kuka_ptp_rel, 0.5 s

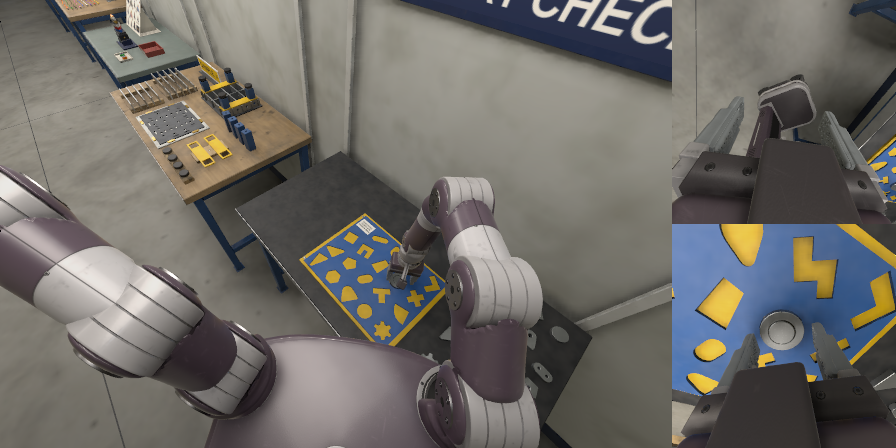R joints -5 50 29 89 1 11 9, 433 -155 43, 1 0 -100, -8 -100 0, 67. L joints 68 16 30 118 0 16 -11, 168 461 194, 0 0 -100, 84 -54 0, 94. Torso joints 857. Base. Camera 16 11 874, 59 8 -80, 13 -99 0

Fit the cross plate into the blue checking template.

R: PTP_REL {A1 16.41, A2 -5.41, A3 1.65, A4 5.09, A5 -0.49, A6 -1.39, A7 -16.26}
R: GRIP(72.2)
L: PTP_REL {A1 -0.05, A2 0.06, A3 -0.02, A4 -0.07, A5 -0.04, A6 0.05, A7 0.09}
